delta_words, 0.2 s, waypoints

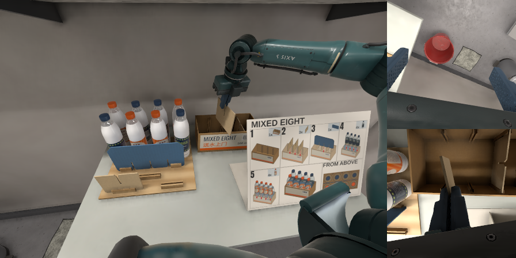R 118 281 500, -9 97 25, 95 1 31, 2. L -457 185 -3, 0 100 0, -93 0 -36, 110. Base. Head -21 39. Camera 514, 0 63 78, 100 0 0

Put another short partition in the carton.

R right 32 down 12 away 60 cw 13 close 2 L right 0 B500500500
